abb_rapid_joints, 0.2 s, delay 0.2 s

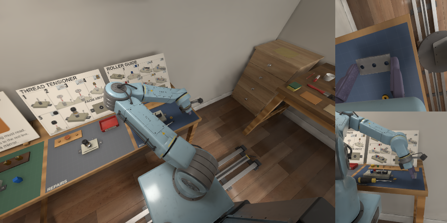R joints -28 73 -75 133 -75 -52 3, 393 -226 56, -2 -40 -92, -100 8 -1, 60. Torso joints 552. Camera 7 148 714, 55 -30 -78, -48 -88 0
MoveAbsJ [-28.4,72.8,-75.0,133.0,-74.6,-51.5,3.5], vmax, fine, tool0;
g_MoveTo 59.6;
Set_torso [552.5];

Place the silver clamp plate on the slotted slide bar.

MoveAbsJ [-44.2,71.0,-75.7,132.9,-85.2,-50.5,22.1], vmax, fine, tool0;
g_MoveTo 49.8;
